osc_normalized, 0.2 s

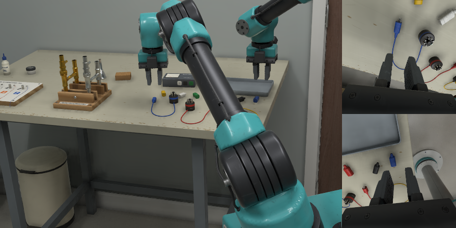R 699 -129 94, 0 -1 -100, -60 -80 1, 25. L 807 218 94, -1 1 -100, -36 -93 0, 25. Camera -892 643 699, 89 -25 -39, -29 -96 -5

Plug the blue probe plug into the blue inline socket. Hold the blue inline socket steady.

[0.033, 0.014, -0.116, 0.011, -0.002, -0.052, 0.47, 0.061, 0.004, -0.123, -0.011, -0.005, -0.030, 0.48]
